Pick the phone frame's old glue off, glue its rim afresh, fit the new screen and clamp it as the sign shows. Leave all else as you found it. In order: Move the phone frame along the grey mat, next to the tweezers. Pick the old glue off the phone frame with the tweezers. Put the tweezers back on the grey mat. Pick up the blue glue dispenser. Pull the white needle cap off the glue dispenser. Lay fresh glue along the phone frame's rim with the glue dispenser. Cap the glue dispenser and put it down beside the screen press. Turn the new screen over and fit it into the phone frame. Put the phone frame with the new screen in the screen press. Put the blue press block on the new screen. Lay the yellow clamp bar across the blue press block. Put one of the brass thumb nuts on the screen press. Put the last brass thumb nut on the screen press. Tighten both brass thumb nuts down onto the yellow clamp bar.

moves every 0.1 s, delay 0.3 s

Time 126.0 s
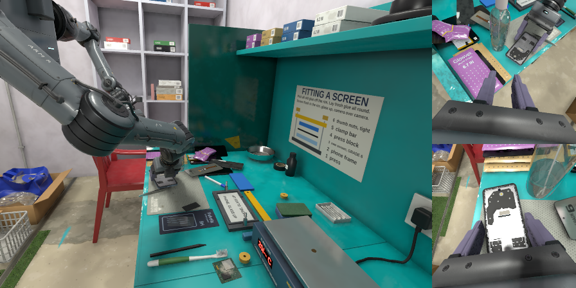C518 R451605459469574559589500546077e448526353 L423577502561568459444500417032e342468554

R506491488
R513482476500501500500
R520485465499505500500
R521493462497511500500
R517499469494523500500
R514501479493534499500e479514463
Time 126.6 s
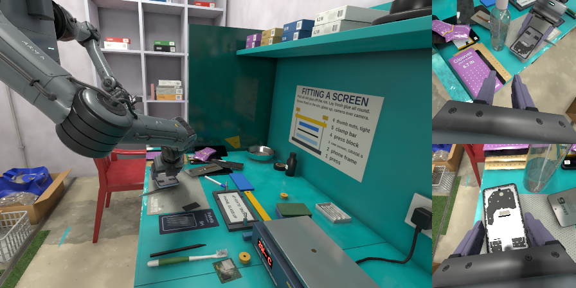C518 R455600452471575560590500544077e450525347 L423577502561568459444500417032e342468554

R512502482495540498500e472517466
R512502481497542498500
R513501480501542497500
R513500481504541496500
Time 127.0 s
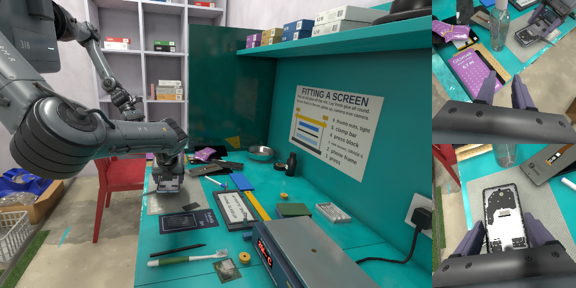C518 R462600439495580559600501506077e445526330 L423577502561568459444500417032e342468554

R511501482506540496500
R509504483508535496500
R505510488505521497500
R503513494502508499500
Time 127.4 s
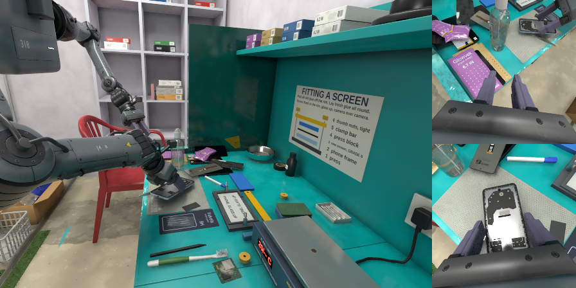C518 R468600431535578551584498446077e431533318 L422577501561568459444500417032e342468554

R502509499
hold
R499500501
hold
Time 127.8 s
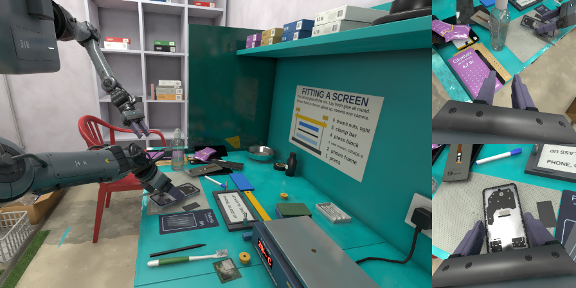C518 R469605426550574545566500425077e424537317 L422577502561568459444500417032e342468554

hold
hold
R501500500500500499513
hold
hold
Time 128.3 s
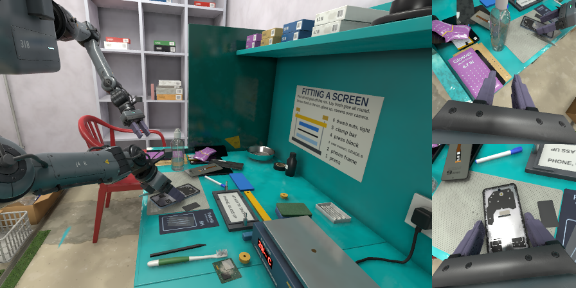C518 R469605426550574545567500425077e424537317 L423577502561568459444500417032e342468554

hold
hold
hold
hold
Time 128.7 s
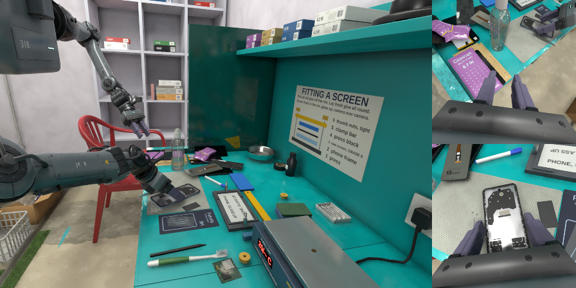C518 R469605426550574545567500425077e424537317 L422577502561568459444500417032e342468554

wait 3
R496489501
R490479503501500499479
R479482508505499496500
R468490511508499492460
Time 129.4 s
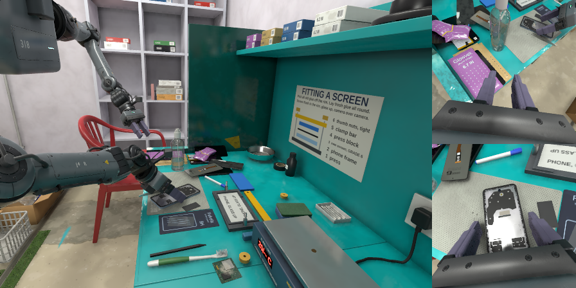C518 R470605426550574545567500425090e424537317 L423577502561568459444500417032e342468554

R460494513509500491500
R461495512508500491500
R477497507505500494500
R494498502
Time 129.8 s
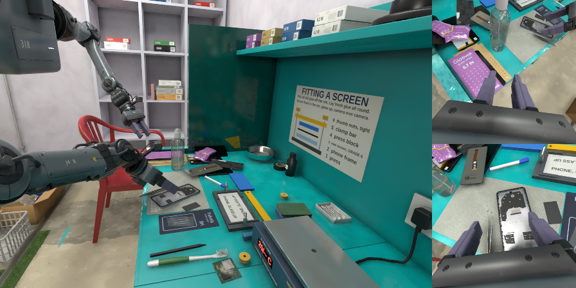C518 R461598429554568550568500426089e423537316 L423577501561568459444500417032e342468554

hold
R501500500
hold
hold
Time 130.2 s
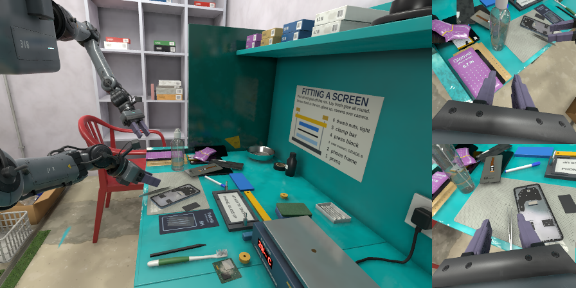C518 R450596433560559555568500426050e418541319 L422577502561568459444500417032e342468554

hold
R502502501500502500475
R504505501500504500500
R505506502500504500500
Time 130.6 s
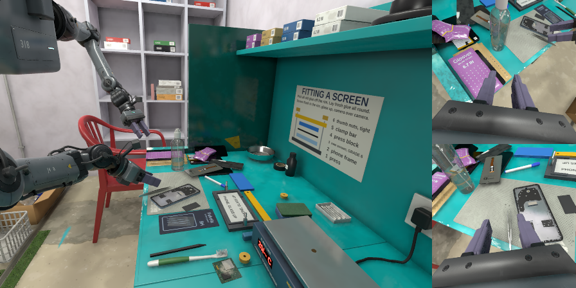C518 R450596433560559555567500426050e418541319 L422577502561568459444500417032e342468554

R506506502500503500500
R506506501500503500500
R505506501500504500500
R505506502500504500500
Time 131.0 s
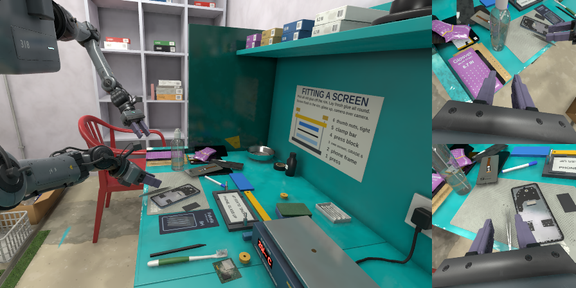C518 R452598434562559552564500423035e417542322 L422577502561568459444500417032e342468554

R505506502500503500500
R503509501500502500500
R501512500
R500509499
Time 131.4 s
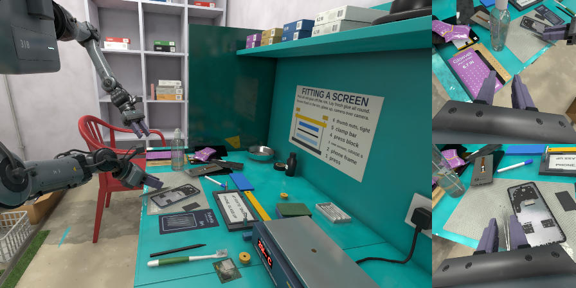C518 R454601434565559549560500420025e416544325 L422577502561568459444500417032e342468554

hold
R500500500
R500500500499500500475
hold
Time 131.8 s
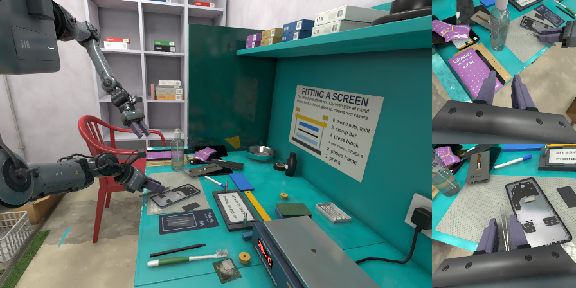C518 R455605434566558548559500419025e415545327 L422577502561568459444500417032e342468554

R500500500500500500500
hold
R500500500
hold
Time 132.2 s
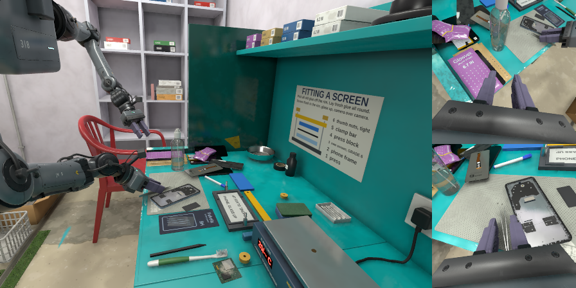C518 R455605434566559547559500419025e415545327 L423577502561568459444500417032e342468554

hold
hold
hold
hold
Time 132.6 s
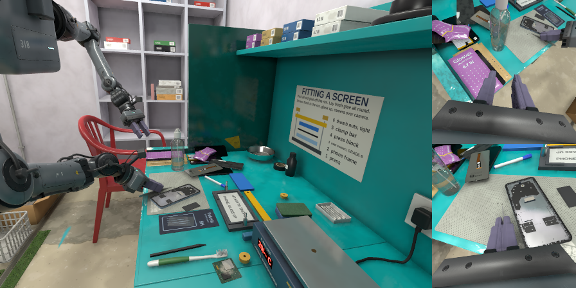C518 R455605434566559547559500419003e415545327 L423577502561568459444500417032e342468554

R500500500500500500513
hold
hold
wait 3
R502499502
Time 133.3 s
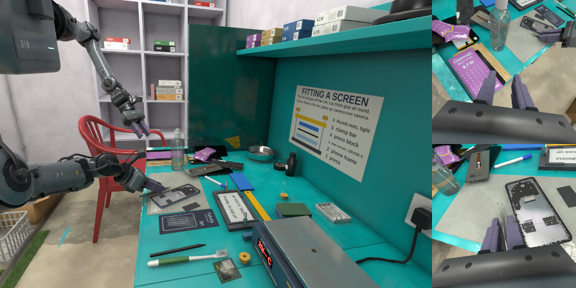C518 R455605434566559547559500419016e415545327 L423577502561568459444500417032e342468554

R506499505
R510499507
R510500508
R507501506
hold
R501500500
